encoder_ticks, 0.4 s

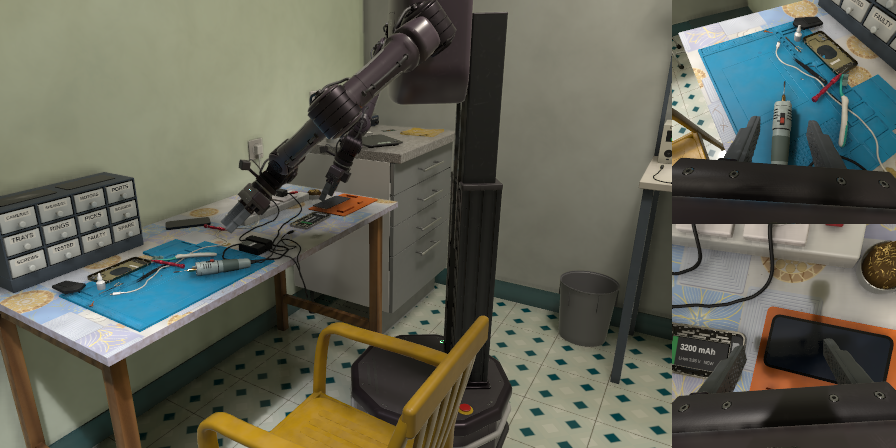R joints 20 79 -86 106 3 -29 -74, 330 -388 54, 44 -5 -90, -30 -95 -9, 87. L joints 54 32 -97 85 -12 -70 -59, 579 155 136, 70 30 -65, 38 -92 -1, 52. Torso joints 823. Base. Camera 273 1504 603, 1 -94 -33, -100 -1 -2
2274,2952,1071,3249,2079,1716,1203,87,2658,2410,942,3018,1916,1251,1373,52,823,0,0,2048

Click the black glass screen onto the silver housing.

2241,2990,1028,3160,2220,2013,881,87,2658,2410,943,3018,1916,1252,1373,52,823,0,0,2048
